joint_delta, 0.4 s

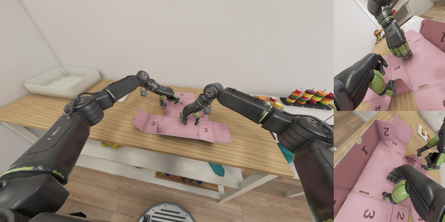R joints 81 26 -83 78 94 -69 -32, 526 -65 23, -3 -20 -98, 17 96 -20, 42, tips 15 19 124, 21 76 125, 4 76 125, -12 76 122, -28 78 109. L joints 81 23 -81 49 127 -64 -69, 611 61 66, 3 -25 -97, -11 96 -25, 28, tips 16 -19 107, 15 -80 110, 6 -44 74, -10 -40 66, -21 -39 59. Torso joints 381. Base. Head 8 43. Camera 101 11 495, 73 10 -68, 14 -99 0

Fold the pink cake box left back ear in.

R492493485493486501503512t500500500i501523500m500500501r500500500l500500500 L473462503479486527495507t500507503i500500500m500500500r500500500l500500500 E500500
